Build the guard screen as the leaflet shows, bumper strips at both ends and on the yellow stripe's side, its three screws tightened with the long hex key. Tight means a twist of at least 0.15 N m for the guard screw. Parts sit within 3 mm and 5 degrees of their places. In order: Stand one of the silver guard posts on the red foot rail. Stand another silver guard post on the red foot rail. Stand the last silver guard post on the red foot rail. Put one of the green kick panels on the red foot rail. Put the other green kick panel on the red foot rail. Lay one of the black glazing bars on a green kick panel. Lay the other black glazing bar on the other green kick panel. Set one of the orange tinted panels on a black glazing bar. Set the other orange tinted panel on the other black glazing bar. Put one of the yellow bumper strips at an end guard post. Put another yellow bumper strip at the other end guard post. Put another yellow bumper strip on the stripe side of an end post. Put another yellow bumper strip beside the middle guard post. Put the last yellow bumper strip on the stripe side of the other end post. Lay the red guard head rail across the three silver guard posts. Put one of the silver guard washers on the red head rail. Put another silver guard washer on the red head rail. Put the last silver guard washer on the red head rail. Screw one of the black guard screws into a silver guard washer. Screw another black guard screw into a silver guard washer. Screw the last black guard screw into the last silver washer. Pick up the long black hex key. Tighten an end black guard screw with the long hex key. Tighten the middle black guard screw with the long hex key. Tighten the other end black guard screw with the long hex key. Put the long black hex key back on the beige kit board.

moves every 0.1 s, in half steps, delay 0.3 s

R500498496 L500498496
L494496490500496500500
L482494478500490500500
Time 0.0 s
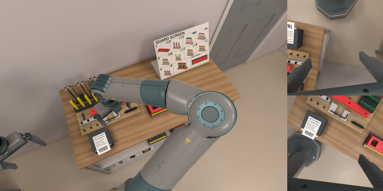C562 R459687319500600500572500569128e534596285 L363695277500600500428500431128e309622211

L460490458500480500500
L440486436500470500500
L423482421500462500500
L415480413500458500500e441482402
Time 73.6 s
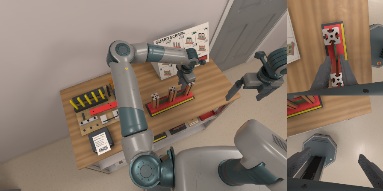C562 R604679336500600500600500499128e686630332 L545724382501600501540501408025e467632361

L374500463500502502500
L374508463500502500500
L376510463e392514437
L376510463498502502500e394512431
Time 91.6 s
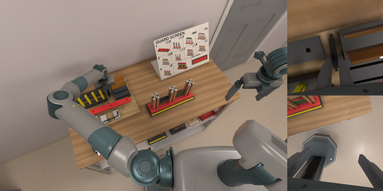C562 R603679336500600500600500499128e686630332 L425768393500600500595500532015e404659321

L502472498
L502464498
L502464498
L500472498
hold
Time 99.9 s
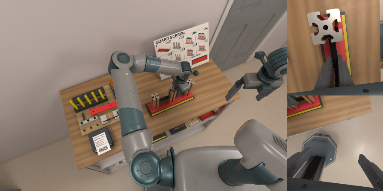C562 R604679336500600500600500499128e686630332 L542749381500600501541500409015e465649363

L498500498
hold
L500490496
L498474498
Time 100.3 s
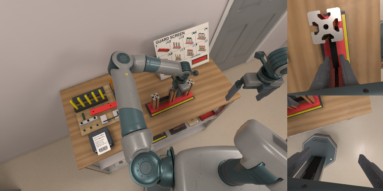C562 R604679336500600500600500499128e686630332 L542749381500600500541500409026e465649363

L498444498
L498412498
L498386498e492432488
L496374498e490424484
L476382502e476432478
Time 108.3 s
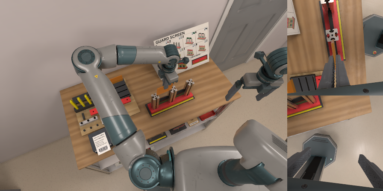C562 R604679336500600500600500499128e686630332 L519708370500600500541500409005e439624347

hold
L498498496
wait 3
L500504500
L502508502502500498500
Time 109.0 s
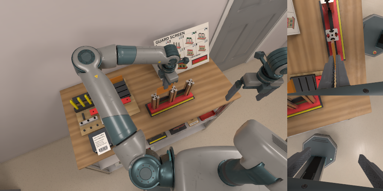C562 R604679336500600500600500499128e686630332 L519708370500600500541500409005e439624347

L502512500
L500510498
L500510498
L500508498
hold
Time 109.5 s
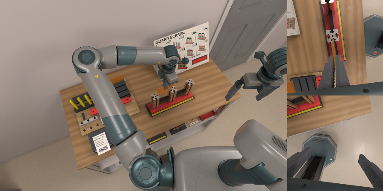C562 R604679336500600500600500499128e686630332 L520710371501600501541500409005e439625347

hold
hold
L500514498
L500534498
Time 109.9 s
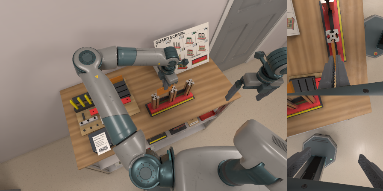C562 R604679336500600500600500499128e686630332 L520712371501600501541500409005e439626348

L498564496
L498582496
L498578498e506544516
L500560498
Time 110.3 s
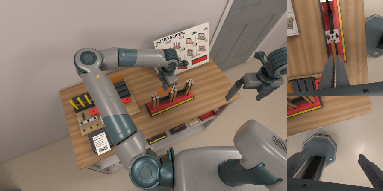C562 R604679336500600500600500499128e686630332 L520716371501600501541500409005e439628348

L500536498
L500522496
hold
hold
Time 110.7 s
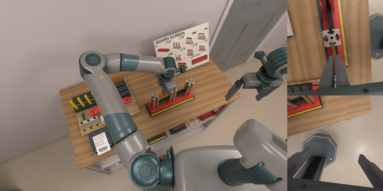C562 R604679336500600500600500499128e686630332 L520729371501600501541500409005e440635351

hold
hold
L498500498500500500519
hold
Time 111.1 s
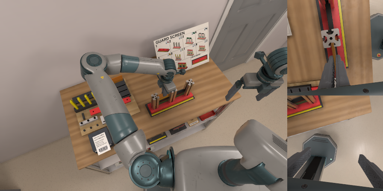C562 R604679336500600500600500499128e686630332 L520731370501600501541500409005e440637351

hold
L500498498
L500490498
L500474498
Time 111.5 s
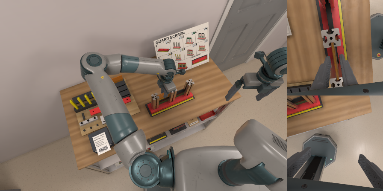C562 R604679336500600500600500499128e686630332 L520731371501600501541500409024e440637351

L490450504
L474426512
L446428524
L418456539e444486458
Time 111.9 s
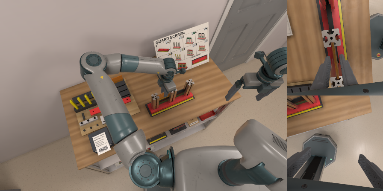C562 R604679336500600500600500499128e686630332 L520728371501600501541500409024e440636351

L396492551e436508456
L388516557e440522460
L388526557e446530464
L388528557e454530468
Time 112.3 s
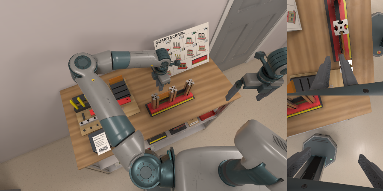C562 R604679336500600500600500499128e686630332 L509718376501600501540500409024e433632345

L388528557
L388528557
L388528557
L390528557
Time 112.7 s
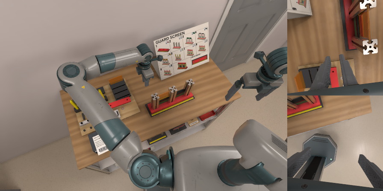C562 R604679336500600500600500499128e686630332 L489723387501600500541499409024e422636338

L390528557e488520492
L390528557e492522496
L390528557502500504500e498522502
L390528557
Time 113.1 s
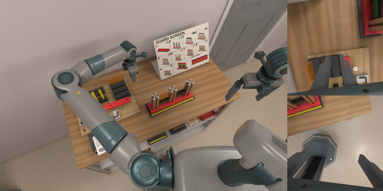C562 R603679336500600500600500499128e686630332 L469728398501600500540499409024e416642333

L396536553
L406550549
L430558534
L462554520
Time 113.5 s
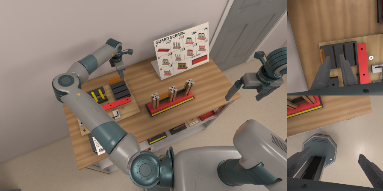C562 R603679336500600500600500499128e686630332 L449734409501600500540500409024e414645333

L486538508
hold
L502504498
L504498498500500500500
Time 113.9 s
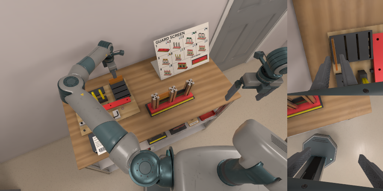C562 R603679336500600500600500499128e686630332 L437744415500600500540500409024e416652335

hold
hold
hold
hold
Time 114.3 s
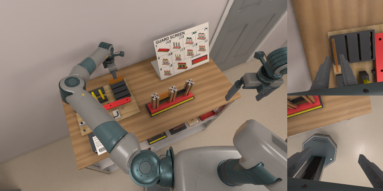C562 R603679336500600500600500499128e686630332 L437746415500600500540500409024e416653335

hold
L502496498
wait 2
L506508498
L506520498
L506532498
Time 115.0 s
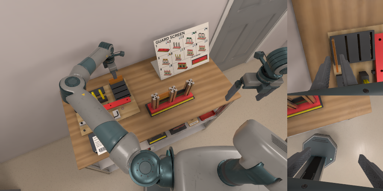C562 R603679336500600500600500499128e686630332 L437745415500600500540500409024e416654335

L504536498
L502530498
L502518498
hold
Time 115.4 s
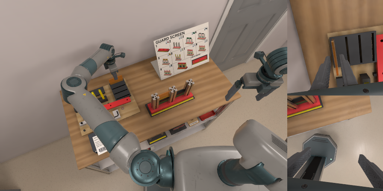C562 R603679336500600500600500499128e686630332 L438750415500600500540500409024e417655336

hold
L500498498
L500498498500500500476
hold
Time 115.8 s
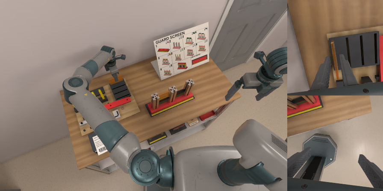C562 R603679336500600500600500499128e686630332 L438753415500600500540500409024e418657337

hold
hold
L502488498
L502474498
L506446496e500470498
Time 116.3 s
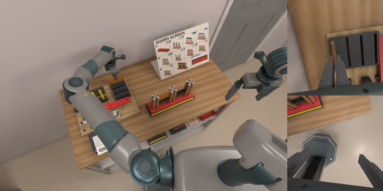C562 R603679336500600500600500499128e686630332 L438753415500600500540500409005e418658337

L516416492
L540398486
L568402478
L592422471
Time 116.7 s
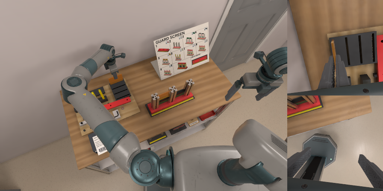C562 R603679336500600500600500499128e686630332 L439748415500600500540500409005e417655336

L608442467
L618454463e524466518
L622460463
L622460463
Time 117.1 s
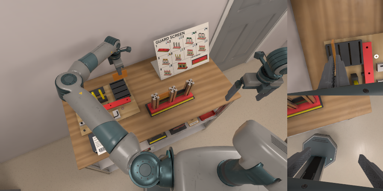C562 R603679336500600500600500499128e686630332 L451732411500600501540501409005e416646335

L620460461
L620458461
L620460461e550468534
L620460463
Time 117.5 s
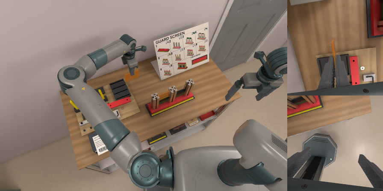C562 R604679336500600500600500499128e686630332 L473725405500600500540500409005e421640338

L620460463
L620460461
L620460463
L618460463
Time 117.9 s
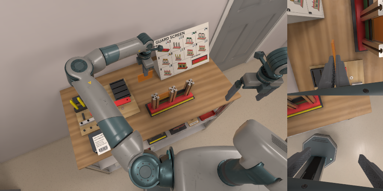C562 R604679336500600500600500499128e686630332 L494718399500600500540500409005e429634343

L618462461e582468535
L618460461e586464531
L620460463
L618468463
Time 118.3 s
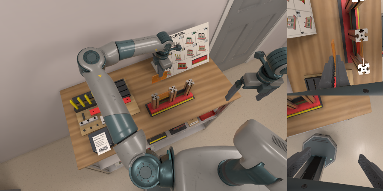C562 R604679336500600500600500499128e686630332 L516711392500600500540500409005e441629350

L612480463
L588498471
L554520482
L522526490
